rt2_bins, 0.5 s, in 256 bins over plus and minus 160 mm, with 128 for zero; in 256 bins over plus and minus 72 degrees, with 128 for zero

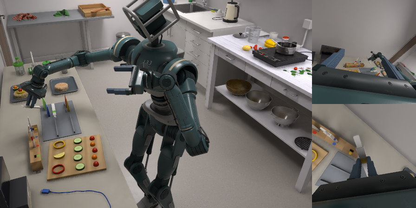R 577 -418 998, 40 -17 -90, 47 -81 36, 17. L 387 197 1331, 67 -74 -7, -69 -65 32, 110. Base. Camera 870 1055 1804, -54 -67 -51, -78 63 0

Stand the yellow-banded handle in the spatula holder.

0 131 139 123 148 114 100 255 128 128 128 128 128 128 0 128 128 128
